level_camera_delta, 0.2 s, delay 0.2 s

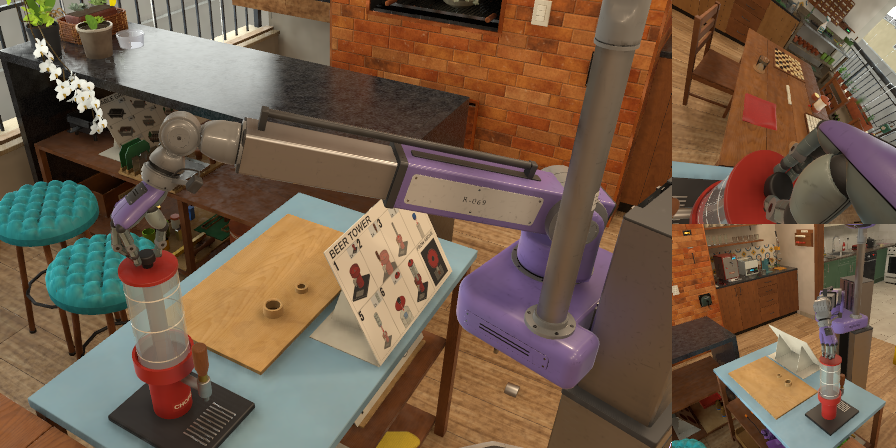R -334 692 962, 7 100 3, -87 7 -49, 23, tips 15 27 122, 21 64 123, 4 64 123, -12 58 120, -28 60 108. Base. Camera 1096, 0 54 84, 100 -1 0

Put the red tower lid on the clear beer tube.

R499500500500500500504t500497500i500502500m500502500r500502500l500502500 B500500500
